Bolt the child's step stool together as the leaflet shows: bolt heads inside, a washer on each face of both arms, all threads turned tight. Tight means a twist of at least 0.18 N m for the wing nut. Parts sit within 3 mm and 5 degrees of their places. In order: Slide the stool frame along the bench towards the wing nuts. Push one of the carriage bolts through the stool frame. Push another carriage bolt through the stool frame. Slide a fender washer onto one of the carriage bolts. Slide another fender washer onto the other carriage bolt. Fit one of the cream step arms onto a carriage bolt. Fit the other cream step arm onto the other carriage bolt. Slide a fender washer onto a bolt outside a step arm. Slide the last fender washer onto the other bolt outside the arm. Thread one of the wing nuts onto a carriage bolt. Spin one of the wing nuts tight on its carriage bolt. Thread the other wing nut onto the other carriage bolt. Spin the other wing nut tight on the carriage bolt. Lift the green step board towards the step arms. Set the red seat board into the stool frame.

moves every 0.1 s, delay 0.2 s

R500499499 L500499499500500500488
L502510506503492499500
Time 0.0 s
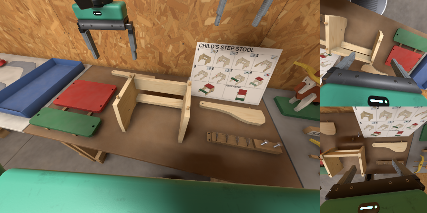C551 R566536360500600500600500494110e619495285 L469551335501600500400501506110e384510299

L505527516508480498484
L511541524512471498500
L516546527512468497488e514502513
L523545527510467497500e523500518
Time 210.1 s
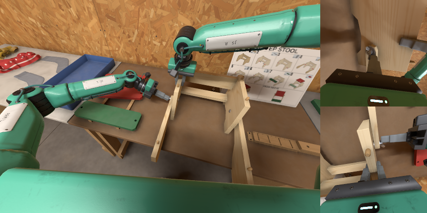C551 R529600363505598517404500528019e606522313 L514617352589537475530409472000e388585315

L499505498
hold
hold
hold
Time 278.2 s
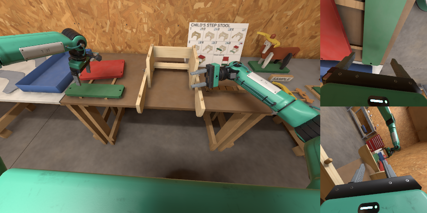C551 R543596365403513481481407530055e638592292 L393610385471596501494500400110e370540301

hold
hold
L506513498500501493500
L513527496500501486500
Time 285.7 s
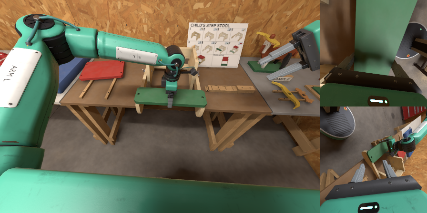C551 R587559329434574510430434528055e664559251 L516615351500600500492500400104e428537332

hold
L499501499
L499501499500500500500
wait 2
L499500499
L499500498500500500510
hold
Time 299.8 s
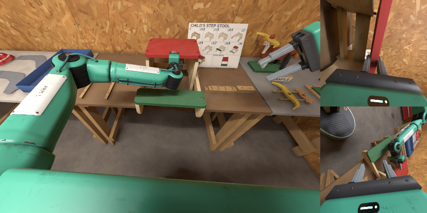C551 R587559329434574510430434528055e664559251 L520584406507500600500400500019e428563334

L499505499
L499506499
L498505499e501503500
L498502499e501501500
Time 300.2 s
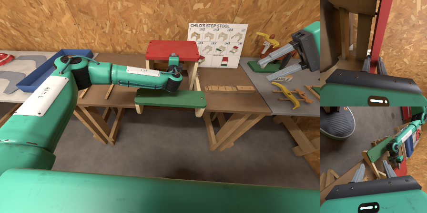C551 R587559329434574510430434528055e664559251 L521587406507500600500400500019e428565334

Le501501500
hold
hold
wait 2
L499498498
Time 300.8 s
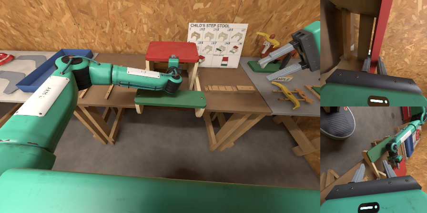C551 R587559329434574510430434528055e664559251 L520588406507499600501400499019e429565334

L500498498499500499531
hold
L500499498
L500501499501500499500
L499500499
hold
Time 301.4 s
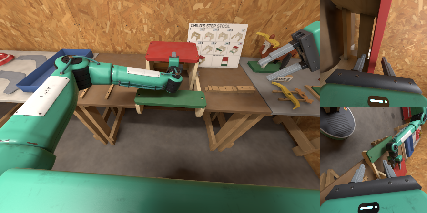C551 R587559329434574510430434528055e664559251 L521588406507500600500400500050e429565335

hold
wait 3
L498499499
hold
hold
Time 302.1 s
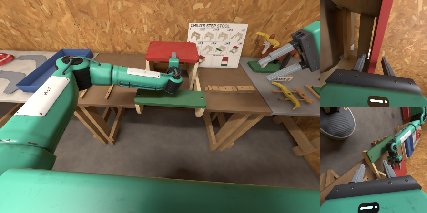C551 R587559329434574510430434528055e664559251 L521588406507500600500400500050e429565335

hold
L497498480
L496496462500500500512e493499499
L495485455e494492500
Re499502504 L496472459500500500519e495485500
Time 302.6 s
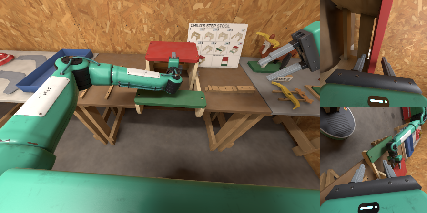C551 R587559329434574510430434528055e664559251 L520588401507500600500400500051e427565334

Re499500503 L497462465e495481499
L496452471500500500519e495474499
Re500501502 L496451474e498473498
L497451477
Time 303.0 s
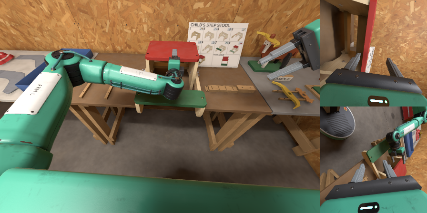C551 R587558329434574510430434528055e664558251 L519576385507500600500400500090e424557334

L498470485
L498486495
hold
L499499500
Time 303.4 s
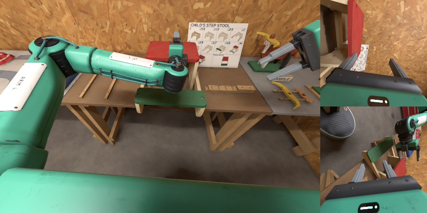C551 R587558329434574510430434528055e664559252 L519560378507501600500400501099e423549333

hold
hold
hold
hold
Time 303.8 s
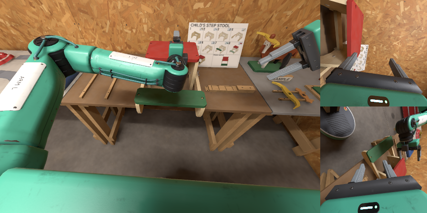C551 R587558329434574510430434528055e664559251 L519560378507500600500400500099e424549333

hold
hold
hold
hold
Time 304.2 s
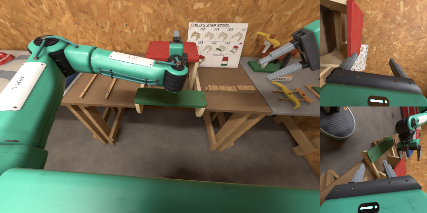C551 R587558329434574510430434528055e664559251 L519560378507500600500400500099e424549333

hold
hold
hold
hold
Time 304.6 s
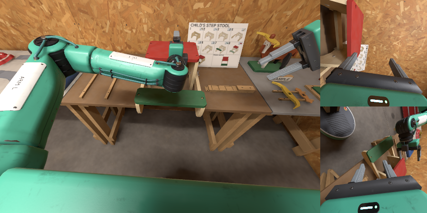C551 R587558329434574510430434528055e664559251 L519560378507500600500400500099e424549333

done
